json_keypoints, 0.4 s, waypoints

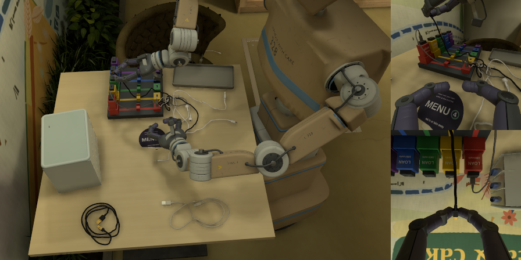R 631 -201 179, 89 -26 -36, 28 96 2, 4, tips 0 -11 145, 0 9 146. L 533 -29 75, 15 -94 -31, -99 -15 0, 19, tips 0 18 130, 0 -17 131. Base. Camera 685 730 1124, -20 -53 -82, -94 34 1
{"right": {"points": [524.1, -169.8, 222.4, 628.1, -212.3, 178.6, 634.9, -189.6, 179.0], "thumb": [0.0, -10.9, 145.0], "index": [0.0, 9.3, 145.7]}, "left": {"points": [515.8, 83.8, 111.5, 514.3, -32.0, 74.6, 552.4, -26.0, 74.5], "thumb": [0.0, 18.0, 130.3], "index": [0.0, -17.2, 130.8]}, "base": [0.0, 0.0, 0.000]}

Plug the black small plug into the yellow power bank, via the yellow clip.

{"right": {"points": [526.0, -169.2, 225.9, 630.6, -210.2, 182.6, 636.3, -191.1, 182.9], "thumb": [0.0, 24.4, 121.7], "index": [0.0, -40.4, 99.7]}, "left": {"points": [515.8, 83.7, 111.6, 514.1, -32.1, 74.6, 552.5, -26.1, 74.5], "thumb": [0.0, 17.9, 130.3], "index": [0.0, -17.1, 130.8]}, "base": [0.0, -0.1, 0.000]}
